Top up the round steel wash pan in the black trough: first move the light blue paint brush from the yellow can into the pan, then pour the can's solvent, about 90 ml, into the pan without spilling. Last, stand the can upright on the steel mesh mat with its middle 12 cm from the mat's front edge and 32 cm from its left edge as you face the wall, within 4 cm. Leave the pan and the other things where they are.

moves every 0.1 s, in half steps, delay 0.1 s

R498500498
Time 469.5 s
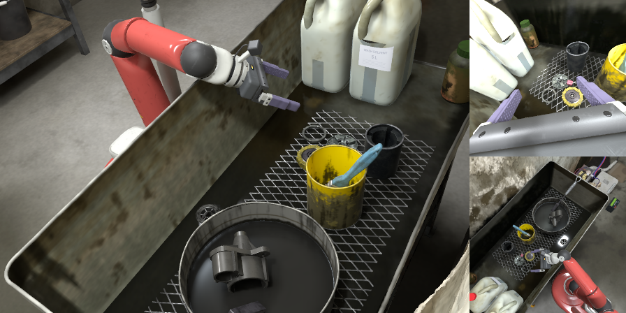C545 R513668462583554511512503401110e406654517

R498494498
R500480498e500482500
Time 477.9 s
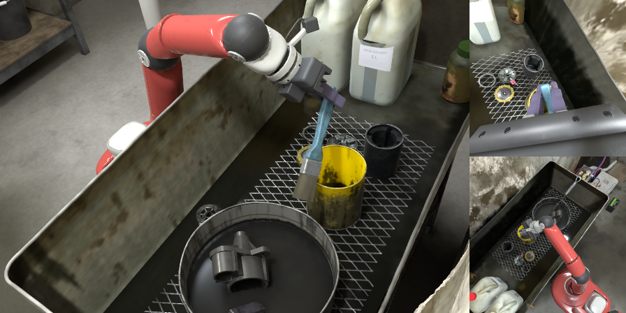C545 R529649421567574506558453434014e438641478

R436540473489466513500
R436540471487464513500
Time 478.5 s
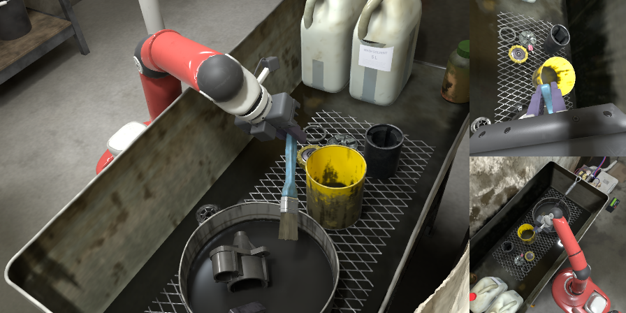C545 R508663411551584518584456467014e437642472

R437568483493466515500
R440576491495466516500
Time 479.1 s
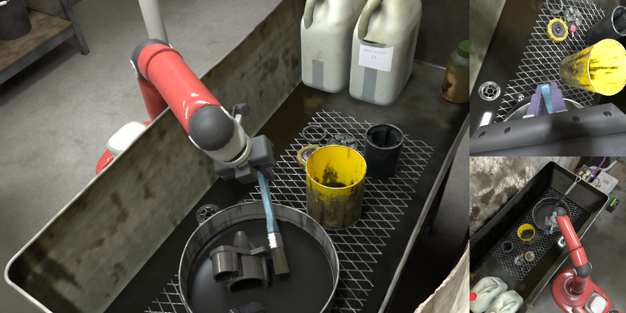C545 R492685408532590528594467500014e436643469

R484532499498492506500
R492518499
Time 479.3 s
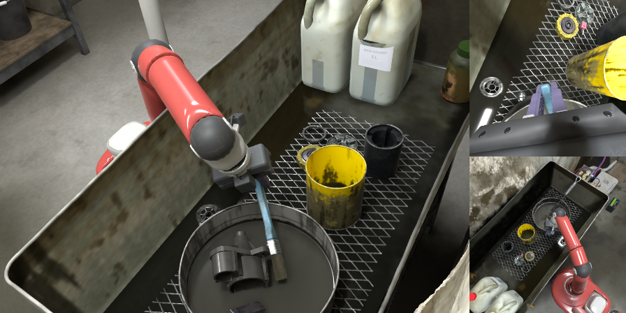C545 R491689408529591529595469503014e436643469

R498510502
hold
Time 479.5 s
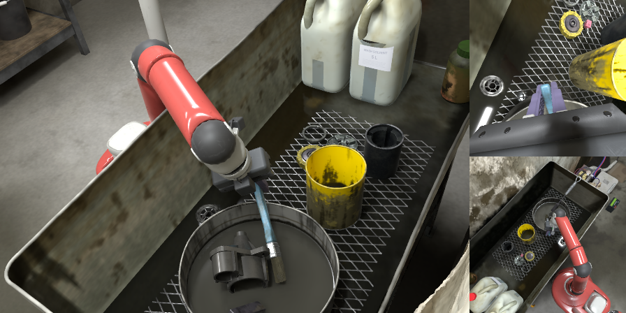C545 R490690408528592529595469503014e436643469

hold
hold
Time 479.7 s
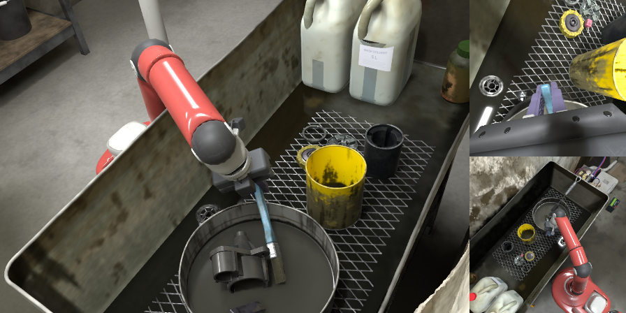C545 R490690408528592528595469503014e436643469

hold
hold
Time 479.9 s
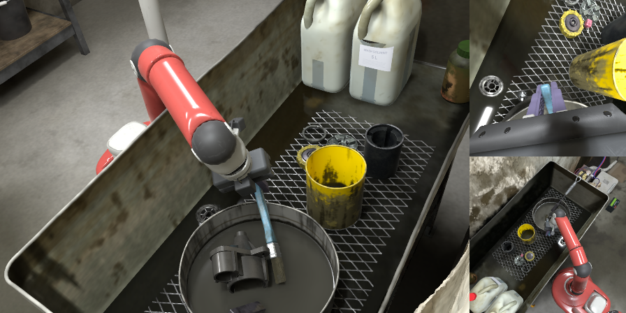C545 R491690408528592528595469503014e436643469

R498500500500500500528
hold
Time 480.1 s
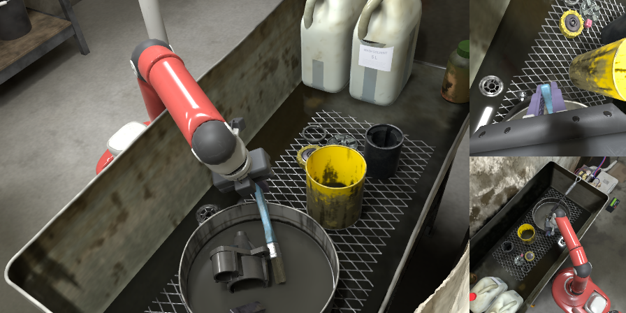C545 R490690408528592528595469503024e436643469

hold
hold
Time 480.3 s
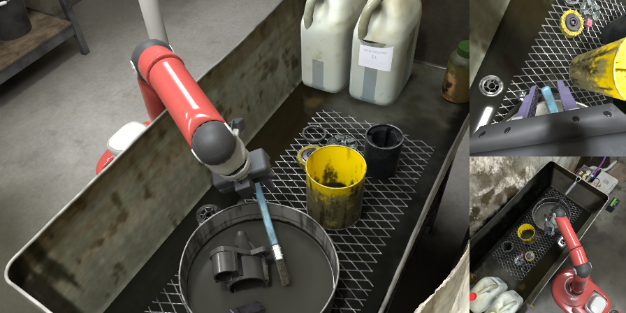C545 R490690408528592528595470503042e436643469

hold
hold
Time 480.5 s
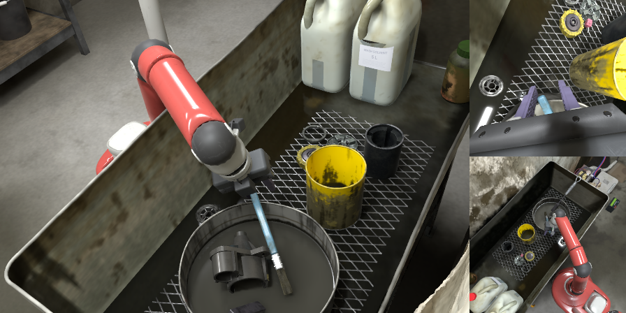C545 R490690408528592528595469503042e436643469

R496486500
R494472496
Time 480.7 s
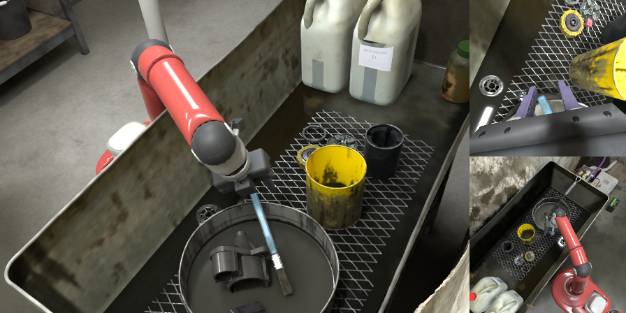C545 R490690408528592529595470503042e436643469

R491454493498500498500
R492444493496498498500
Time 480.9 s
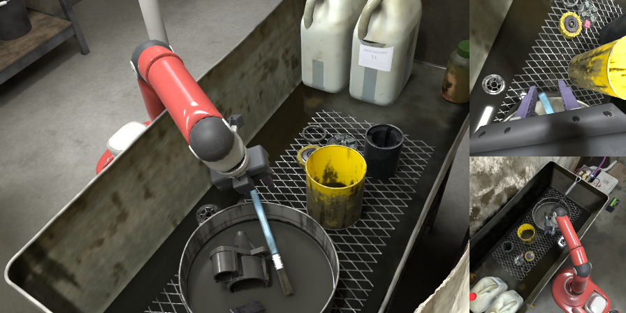C545 R490685407529592528595469504042e436643469

R508440501490496499500
R529448512482494501500
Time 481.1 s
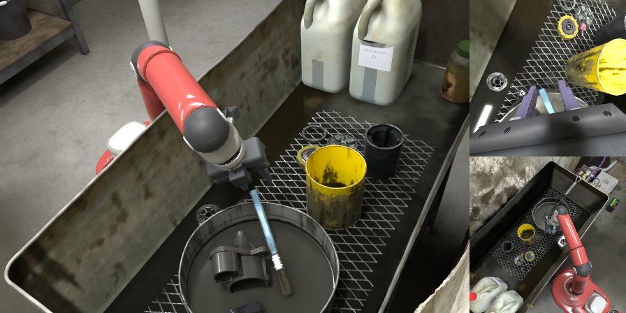C545 R490679406529592526595469506042e436643468

R552458526474490498500
R565464535466488497500
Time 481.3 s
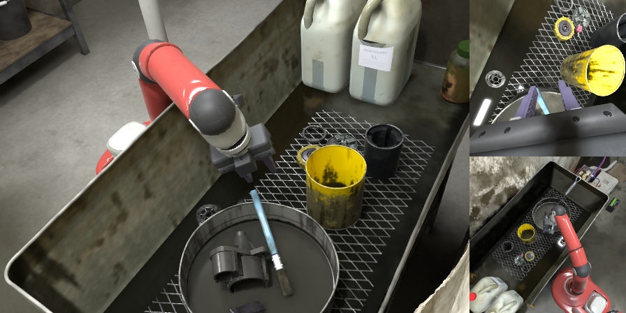C545 R495675409528594518594469512042e437643471

R571466538464488497500
R573466540464488497500
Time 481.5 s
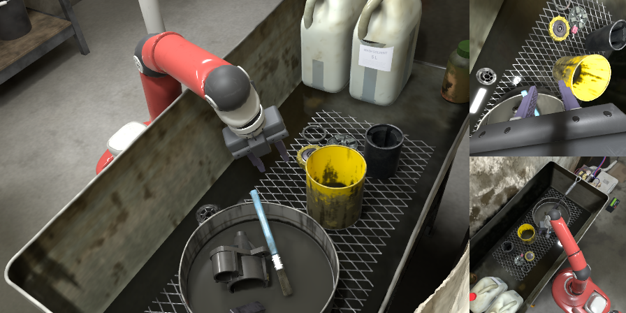C545 R503671413528596507594471520042e437641476

R571468536464488497500
R569472536462488497500
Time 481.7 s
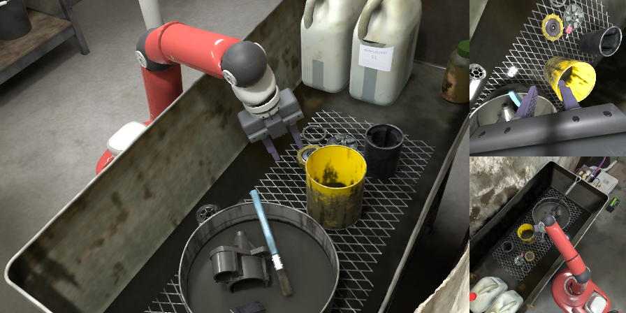C545 R510668416529596496592474528042e438641480

R564482527462488497500
R557494521464488497500
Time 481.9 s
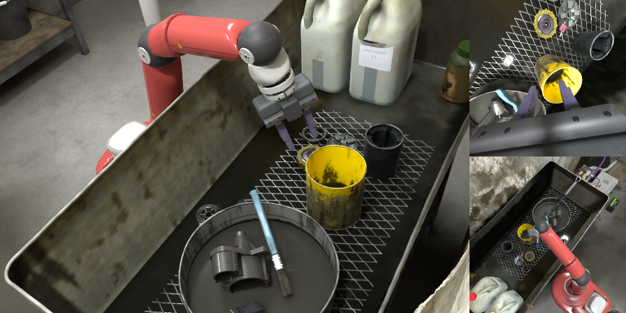C545 R518666419530594484591477535042e438640483

R551508510464488497500
R546514506464488497500
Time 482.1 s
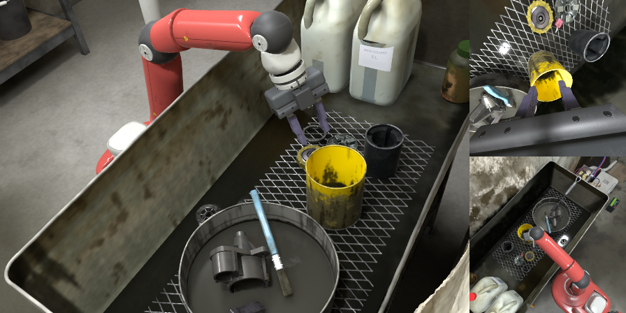C545 R523667421531591474589482542042e438640485

R542516505464488497500
R542518505464488497500
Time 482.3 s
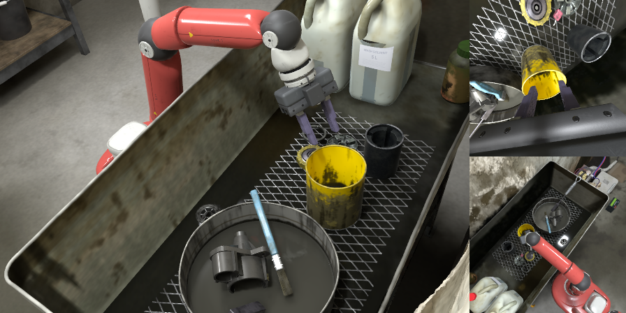C545 R528669421533587463587487548042e437639488

R542516505464490497500
R538514505468490497500
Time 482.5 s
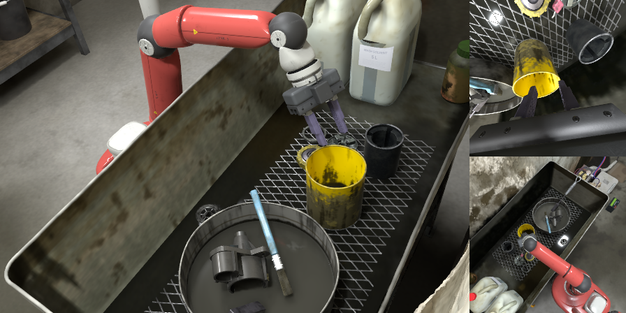C545 R533671422535581454585493552042e437639490

R530510502476492498500
R518506501484494499500
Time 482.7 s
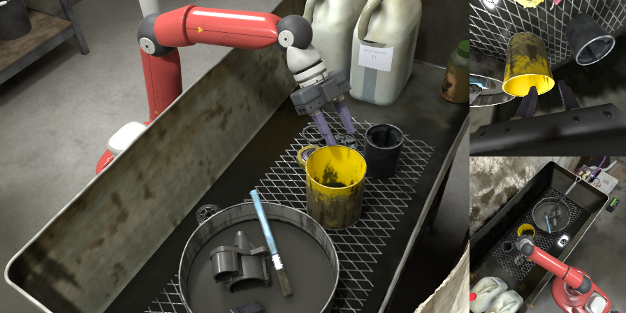C545 R536672422537577447583498555042e437639491

R508502501
hold
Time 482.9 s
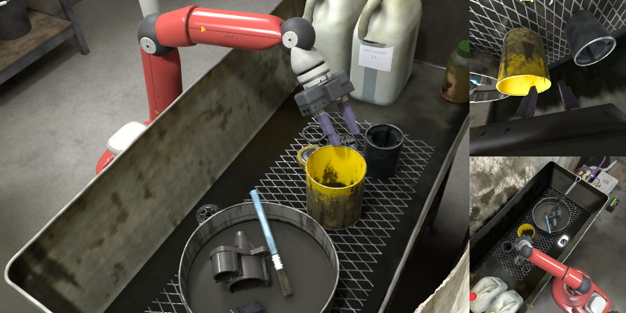C545 R538672422538575445583500556042e437639491

hold
R498500500498500500500
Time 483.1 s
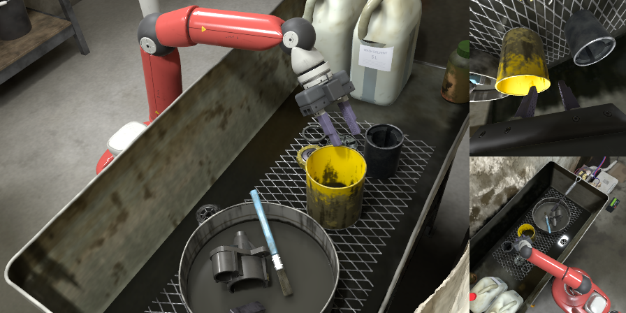C545 R538672422538575445583500556042e437639491

hold
hold
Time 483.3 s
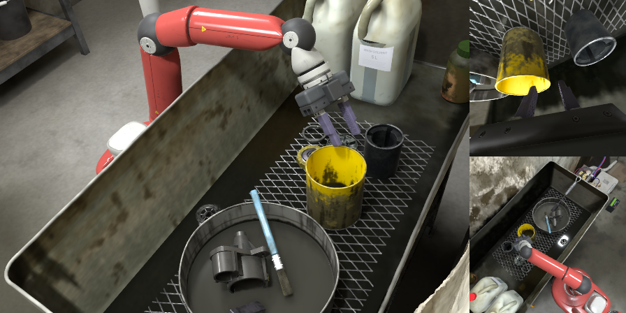C545 R538673422538574445582500557042e437639491

hold
hold
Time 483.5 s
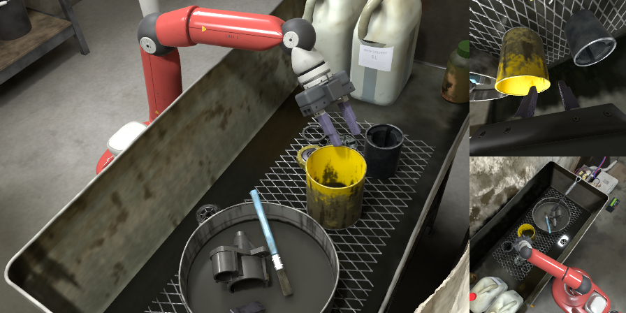C545 R538673422538574445582500557042e437639491

R496496500
R496496498
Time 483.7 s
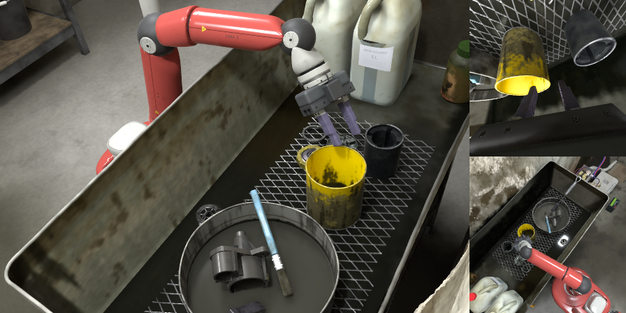C545 R538672422538574445582500557042e437639491

hold
hold
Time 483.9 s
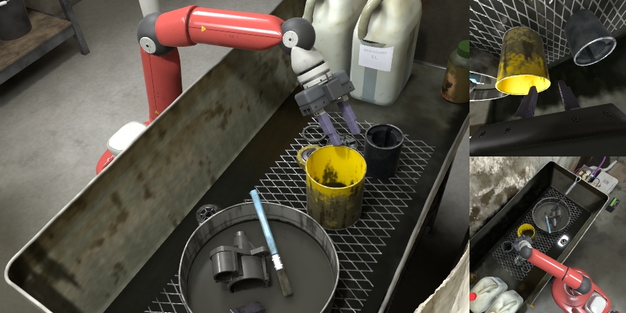C545 R538672422538574445583500556042e437639491

hold
R500510494
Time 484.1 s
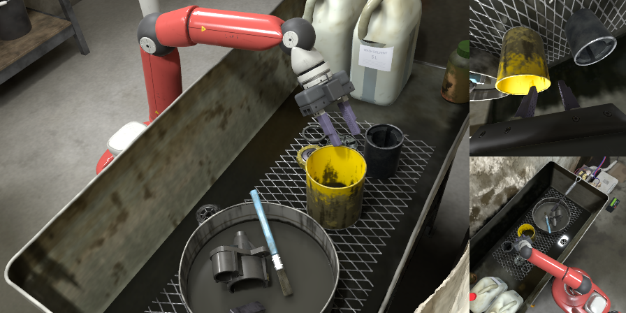C545 R538672422538574445583500556042e437639491

R505522486502500500497
R512536477
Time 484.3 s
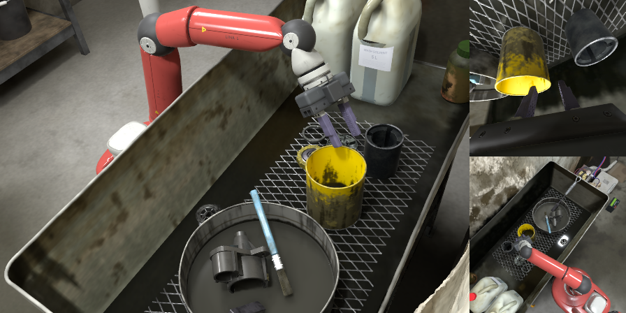C545 R538675421538575445583500556042e437639490

R516542473502500500491
R516542473
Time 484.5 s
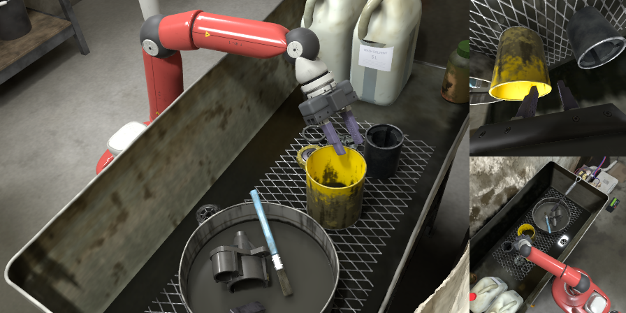C545 R540679418537575446583500556033e440640488

R514536475500500498496
R510528481
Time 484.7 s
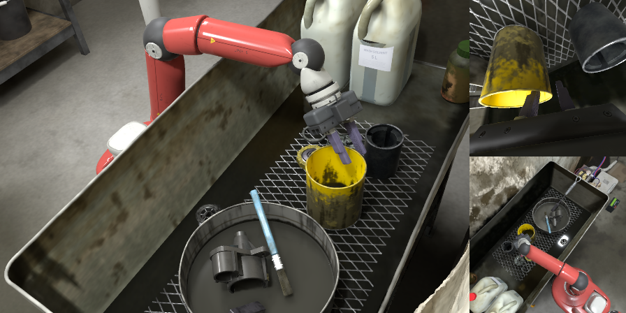C545 R542683415538575446583499556029e441640486

R505518486
R503508492
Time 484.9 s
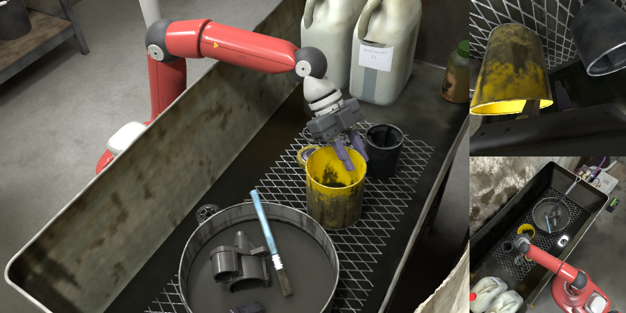C545 R543686414538575446583499556029e442641485

hold
hold
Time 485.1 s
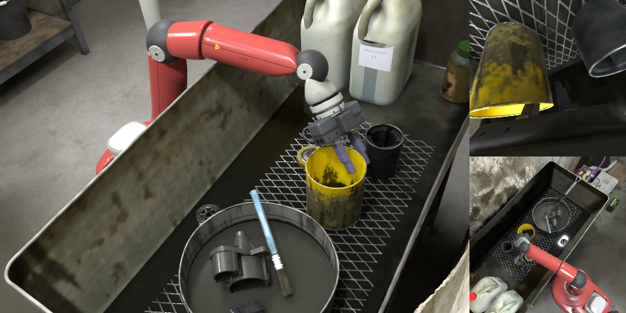C545 R543686414538575446583499556029e443641484

R498498500500500500471
hold
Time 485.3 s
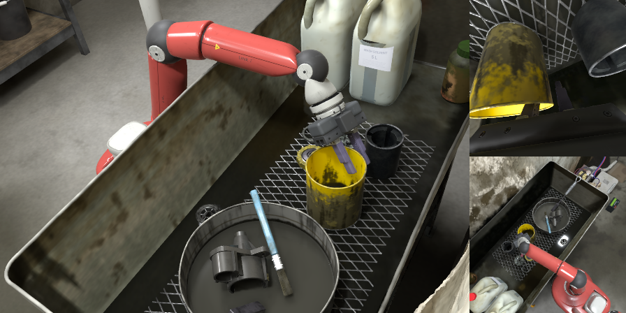C545 R543686414538575446583499556025e443641484

hold
hold
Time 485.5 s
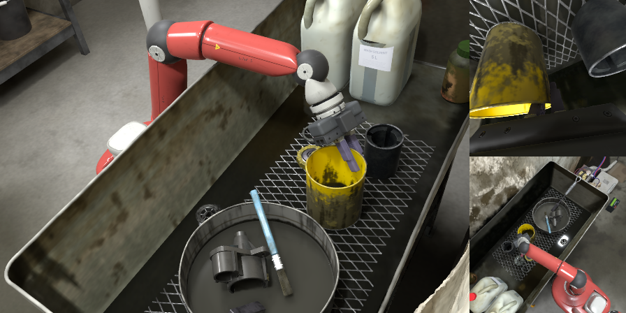C545 R543686414538575446583499556009e443641484

hold
hold
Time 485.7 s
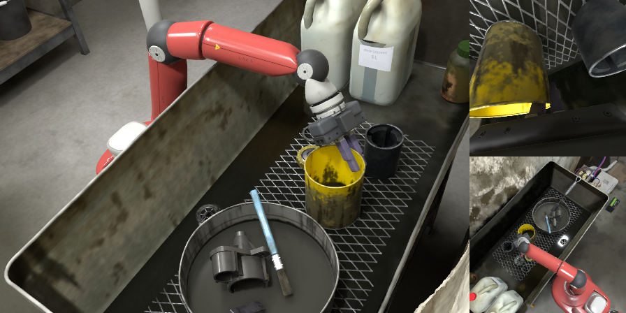C545 R543686414538575446582500557009e443641484

hold
R496486500
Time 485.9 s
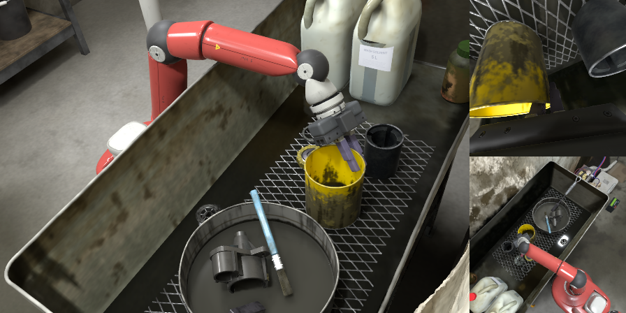C545 R543686414538575446582500557009e443641484

R496474500
R496464500498500500500
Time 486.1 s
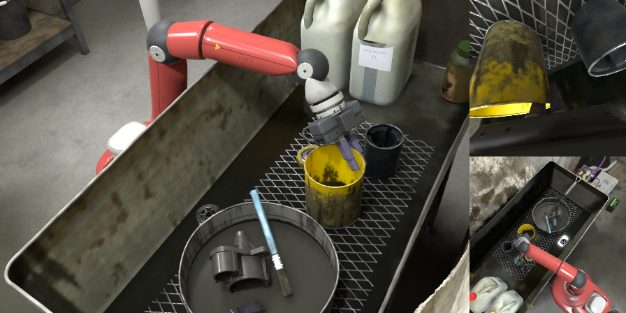C545 R543684414538575446583499556009e442641484

R498466500
R498478500
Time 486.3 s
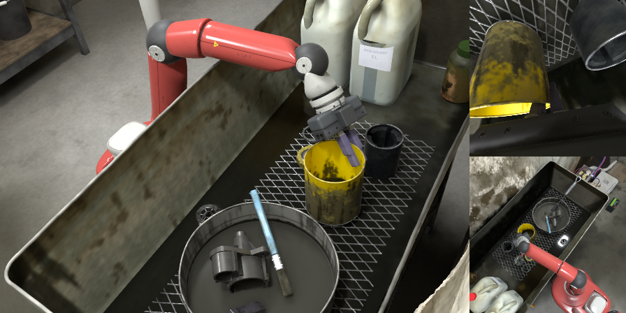C545 R543680414538575445583500556009e443641484

hold
R498498500498500500500
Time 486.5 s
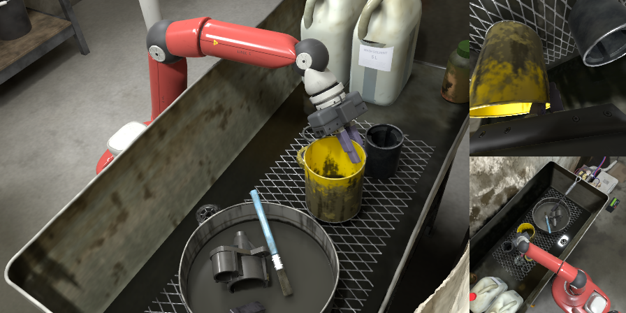C545 R543680414538575445582500557009e443641484

hold
hold
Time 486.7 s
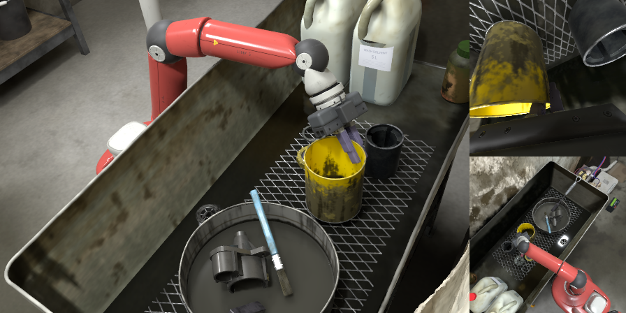C545 R543680414538574445583500556009e442641485

R494492496504502498500
R491488491508506495500
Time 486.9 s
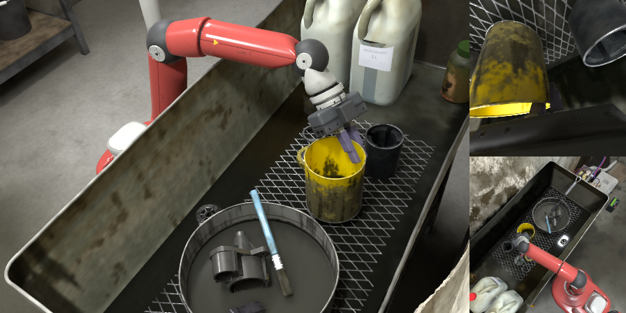C545 R543680414538575446583499556009e443641484

R487482487515512491500
R485478483519516487500
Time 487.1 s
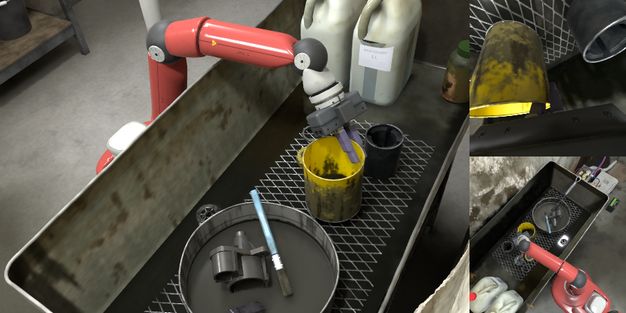C545 R542678412538576448585493552009e442641484

R483474481523518486500e500504478
R482474478525520484500
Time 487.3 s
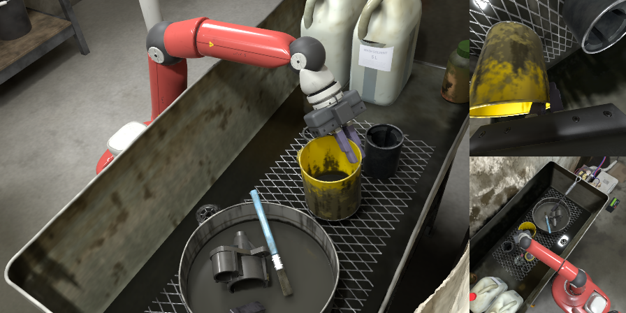C545 R541676410539578452587484546009e442641482

R478474476525520484500
R478474478525520482500
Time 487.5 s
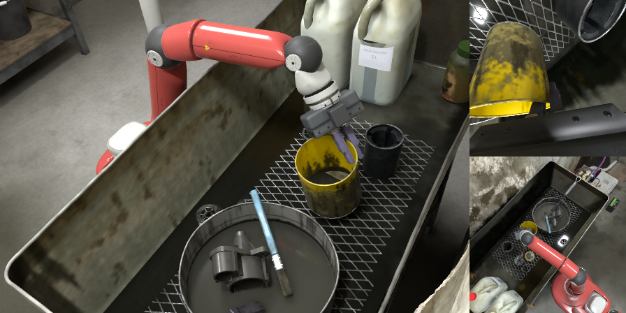C545 R539673408541580457589475537009e442641480

R478476478525520482500
R478478478525520484500
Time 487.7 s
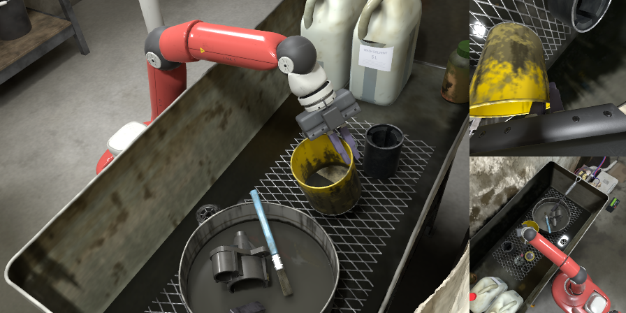C545 R536671406543581461590465528008e442642478

R478478476525520484500
R478478474525520482500
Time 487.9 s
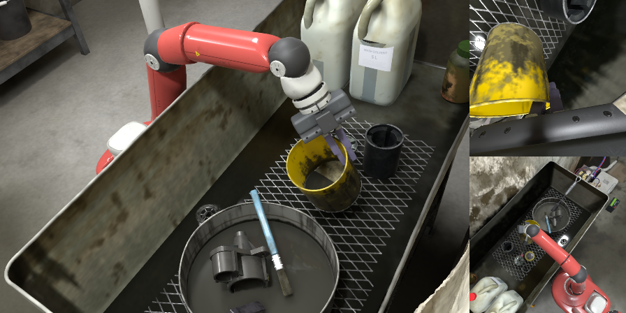C545 R534669403545582466589458517008e442642477

R478480468524520480500
R481480462520520477500
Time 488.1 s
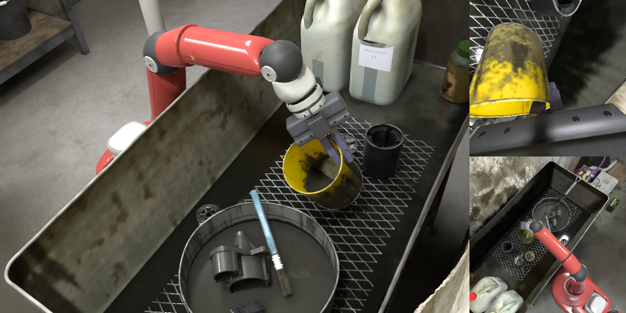C545 R532667400549582470587450507008e441642475

R482480454518520475500
R482482452518520473500
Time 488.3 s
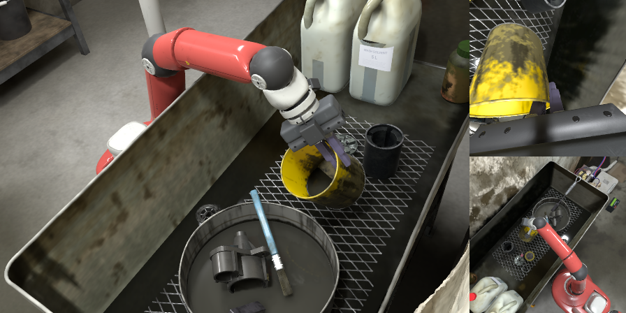C545 R531665396554579471582443497008e441643473

R480482450518520473500
R478482450518520473500
